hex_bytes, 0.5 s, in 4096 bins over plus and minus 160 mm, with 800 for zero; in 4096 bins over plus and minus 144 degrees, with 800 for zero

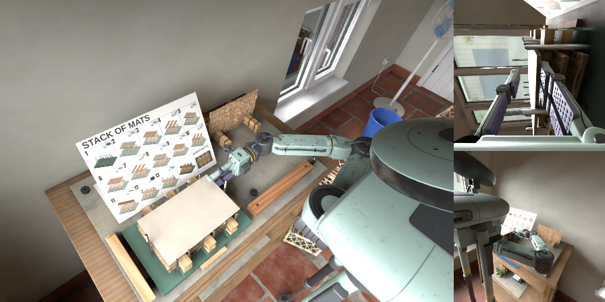R 34 764 522, -75 9 -66, 7 100 6, 29. Base. Camera 891, 8 76 65, 99 -11 0

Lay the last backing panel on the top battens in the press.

80380480079E8007FFC21800800800
